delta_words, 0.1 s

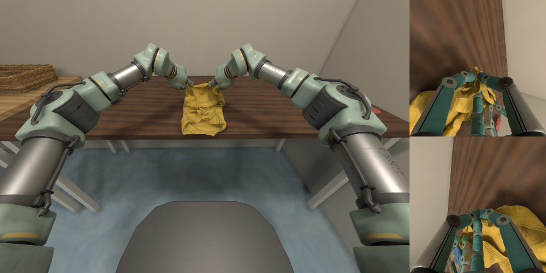R 55 239 674, -31 59 75, -14 75 -64, 1, tips 0 -3 146, 6 6 148, -12 7 144. L -86 239 673, 30 59 75, -15 -75 64, 4, tips 0 8 147, 9 -6 147, -10 -5 146. Base. Head 0 40. Camera 1132, 0 65 76, 100 0 0

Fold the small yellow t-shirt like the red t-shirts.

R down 4 open 43t500531476i462476459m534480470 L left 1 down 4 tipaway 0 open 39t500467475i464522464m537522465
